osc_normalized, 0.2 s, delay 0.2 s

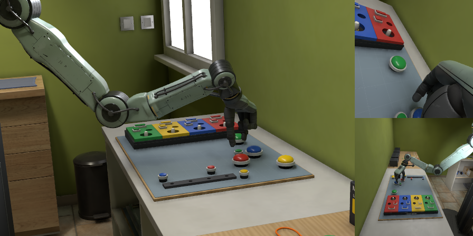R 715 130 74, 0 0 -100, 51 86 0, 34, tips 19 20 149, 19 93 150, 8 52 89, -13 49 79. Base. Camera 678 -1611 572, -9 97 -24, 100 8 -5

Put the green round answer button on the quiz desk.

[0.001, -0.002, -0.057, 0.000, 0.000, 0.000, 0.52, 0.001, 0.027, 0.000, 0.001, -0.029, 0.000, 0.000, 0.000, 0.000, 0.000, 0.000, 0.000, 0.000, 0.000, 0.000]
